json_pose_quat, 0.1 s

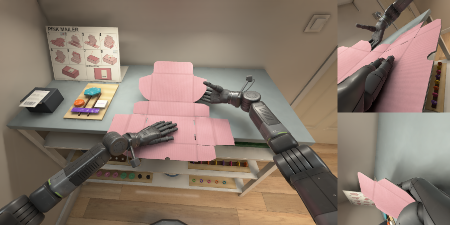R 677 -130 974, 15 93 33, 66 16 -74, 96, tips 15 -12 123, 21 105 124, 4 106 125, -13 107 122, -28 104 102. L 455 54 808, 20 -34 -92, -57 72 -39, 31, tips 56 -104 74, 27 -144 96, 4 -155 100, -18 -147 95, -40 -124 84. Base. Head 2 45. Camera 84 3 1409, 69 3 -72, 4 -100 0
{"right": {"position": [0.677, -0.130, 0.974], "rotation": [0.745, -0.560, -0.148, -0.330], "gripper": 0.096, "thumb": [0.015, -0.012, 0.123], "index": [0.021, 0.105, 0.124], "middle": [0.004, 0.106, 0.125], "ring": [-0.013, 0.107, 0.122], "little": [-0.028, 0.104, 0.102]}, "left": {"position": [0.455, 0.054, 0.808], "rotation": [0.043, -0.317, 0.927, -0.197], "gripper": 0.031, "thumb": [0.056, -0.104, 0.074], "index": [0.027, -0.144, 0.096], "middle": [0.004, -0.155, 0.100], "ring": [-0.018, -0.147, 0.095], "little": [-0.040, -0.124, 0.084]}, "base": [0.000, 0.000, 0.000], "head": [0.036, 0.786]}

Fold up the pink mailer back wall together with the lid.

{"right": {"position": [0.655, -0.128, 0.995], "rotation": [0.728, -0.543, -0.224, -0.353], "index": [0.022, 0.104, 0.125], "middle": [0.003, 0.106, 0.125]}, "left": {"position": [0.452, 0.056, 0.794], "rotation": [0.026, -0.319, 0.932, -0.172], "gripper": 0.016, "thumb": [0.055, -0.104, 0.075], "index": [0.026, -0.139, 0.102], "middle": [0.004, -0.147, 0.109], "ring": [-0.018, -0.139, 0.104], "little": [-0.040, -0.119, 0.088]}, "head": [0.034, 0.784]}
